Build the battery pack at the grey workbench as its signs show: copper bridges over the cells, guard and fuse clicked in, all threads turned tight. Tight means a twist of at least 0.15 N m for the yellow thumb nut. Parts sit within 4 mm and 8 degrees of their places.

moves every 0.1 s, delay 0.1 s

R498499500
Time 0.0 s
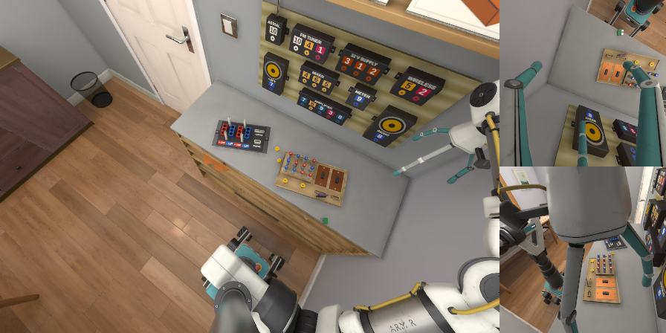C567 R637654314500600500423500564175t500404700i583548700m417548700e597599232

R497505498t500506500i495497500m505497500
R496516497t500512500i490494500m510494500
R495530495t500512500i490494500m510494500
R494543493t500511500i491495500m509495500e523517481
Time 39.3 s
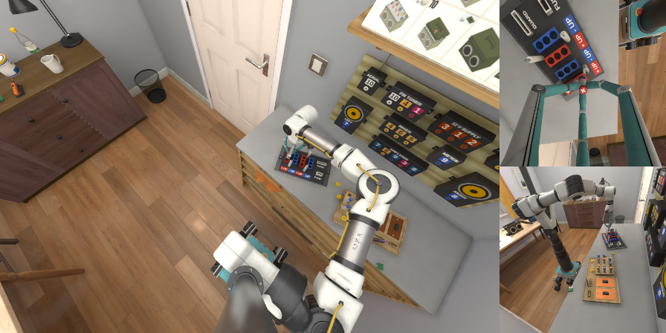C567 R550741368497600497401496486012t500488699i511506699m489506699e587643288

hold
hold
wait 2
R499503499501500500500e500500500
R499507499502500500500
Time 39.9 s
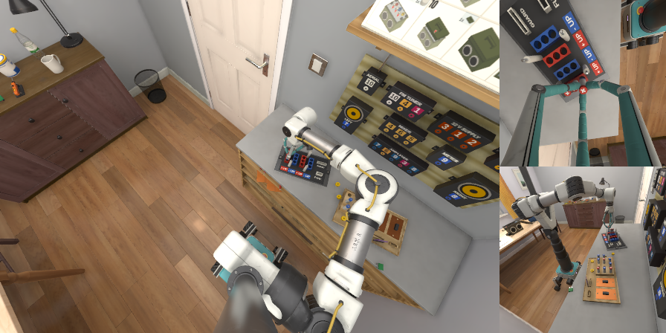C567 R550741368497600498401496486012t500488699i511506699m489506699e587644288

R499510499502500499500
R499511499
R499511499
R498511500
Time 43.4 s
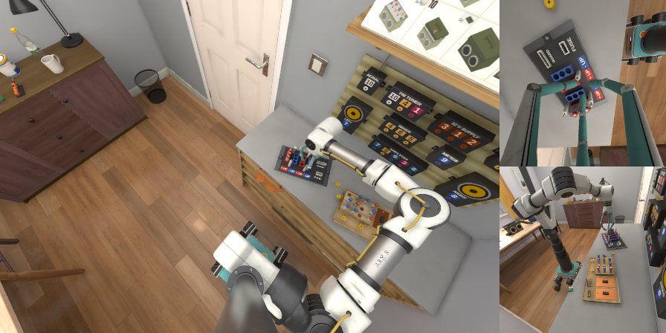C567 R574735349498600500403498474027t500480699i517510700m483510699e609634268

R553502455499493500500
R553502455499493499500
R553502455499493499500e531502450
R553502454500493499500e529502448
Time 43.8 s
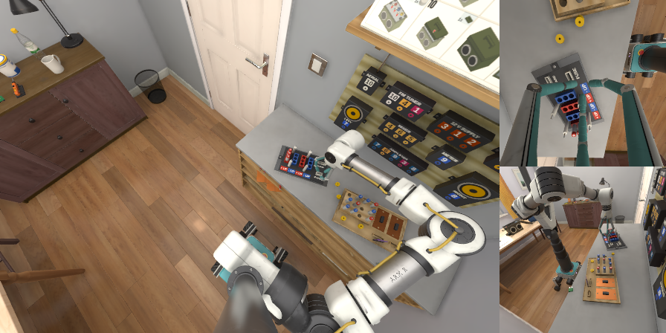C567 R591736335499600500406499467027t500480699i517510700m483510699e620633253

R553502455500492499500e526503448
R553502455500492499500e523503448
R553503455500492499500
R551506457500493499500
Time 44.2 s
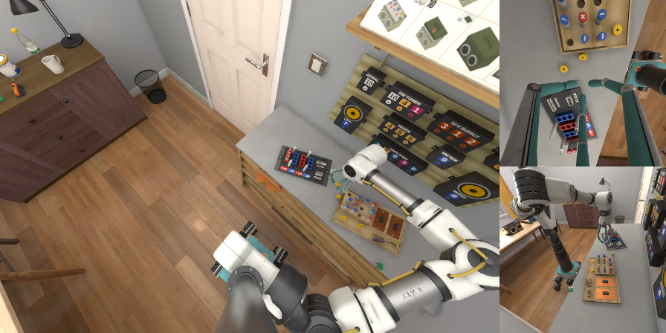C567 R606736323499600500409499460027t500480699i517510700m483510699e626634240

R547510460499494499500
R536516468499495499500
R525519478499496499500e507511479
R513515488500497499500
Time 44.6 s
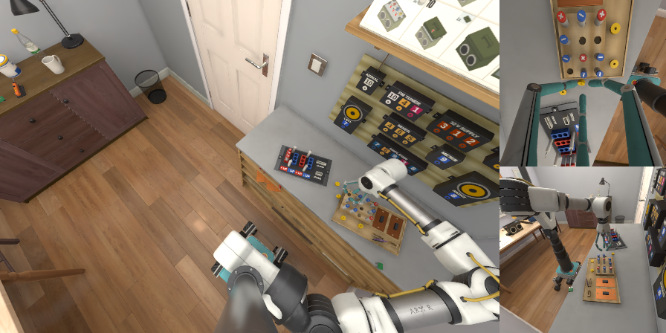C567 R621741311500600500412500453027t500480699i517510700m483510699e631638225

hold
R501502498
R499500499
hold
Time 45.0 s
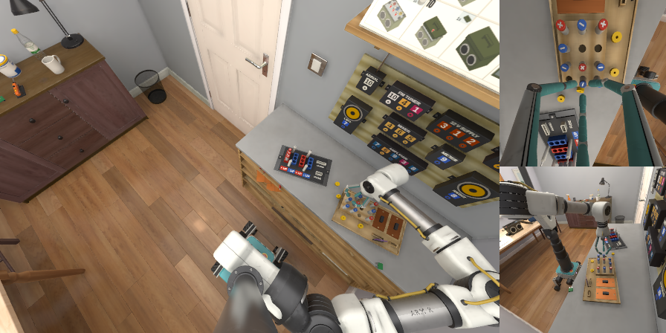C567 R622743309500600500412500452027t500480699i517510700m483510699e631639223

hold
R499508500
R499516500
R499521500
R498520500
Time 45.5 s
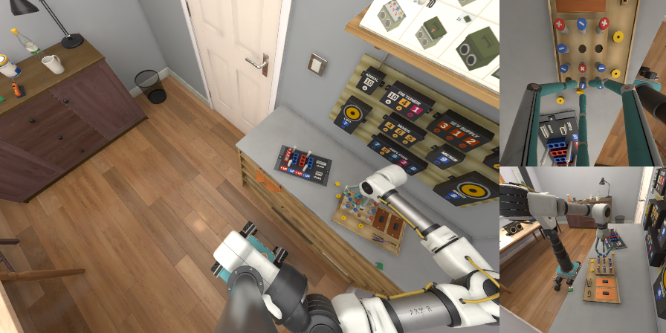C567 R623747309500600500412500452027t500480699i517510700m483510699e632641224

R498513500
R498507500
hold
Rt500503500i497498500m502499500
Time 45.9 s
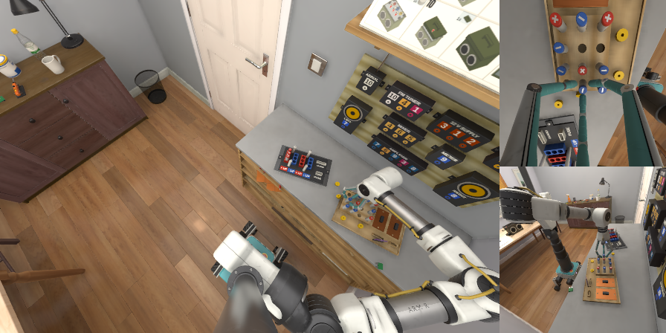C567 R623751309500600500412500452027t500480699i517510700m483510699e632643225

Rt500505500i495497500m504498500
Rt500505500i495497500m504498500
Rt500505500i495497500m504497500
Rt500505500i495497500m504497500
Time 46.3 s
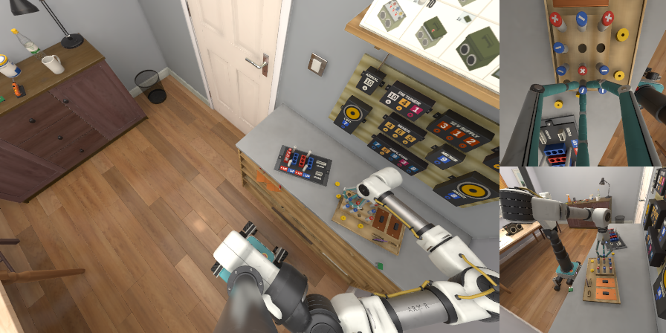C567 R623751310500600500412500452016t500486700i512507700m487508700e632643225

Rt500501500i499499499m504497500
Rt500504498i493496497m506497497
Rt500510496i486492494m512493495
Rt500515494i481490492m517491492
